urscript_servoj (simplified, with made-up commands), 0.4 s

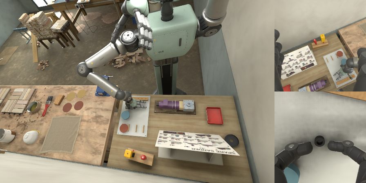R joints 79 72 -122 124 -54 -24 39, 308 -340 12, -1 3 -100, -8 100 3, 23, tips 0 -21 129, 23 103 129, 0 19 131, -23 99 132. L joints 163 -1 -82 80 -78 24 -120, 389 -188 774, 69 -38 -61, -58 -80 -15, 126, tips 0 76 145, 23 -74 147, 0 -74 147, -23 -74 147. Torso joints 861. Base. Camera 778 -112 1087, -50 -15 -85, 5 98 -21
right: servoj([1.3783, 1.2598, -2.1249, 2.1627, -0.9378, -0.4115, 0.6886])
right: rq_move(209)
right: set_thumb([0.000, -0.021, 0.129])
right: set_index([0.023, 0.103, 0.129])
right: set_middle([0.000, 0.019, 0.131])
right: set_ring([-0.023, 0.099, 0.132])
left: servoj([2.8436, -0.0092, -1.4254, 1.3998, -1.3541, 0.4255, -2.0894])
left: rq_move(0)
left: set_thumb([0.000, 0.076, 0.145])
left: set_index([0.023, -0.074, 0.147])
left: set_middle([0.000, -0.074, 0.147])
left: set_ring([-0.023, -0.074, 0.147])
set_torso([0.861])
set_base([0.000, 0.000, 0.0000])

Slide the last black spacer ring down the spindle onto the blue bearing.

right: servoj([1.3623, 1.2522, -2.1287, 2.1507, -0.9155, -0.4186, 0.6776])
right: set_ring([-0.023, 0.103, 0.128])
left: servoj([2.8436, -0.0085, -1.4249, 1.4009, -1.3541, 0.4251, -2.0887])
set_base([0.000, 0.000, 0.0001])
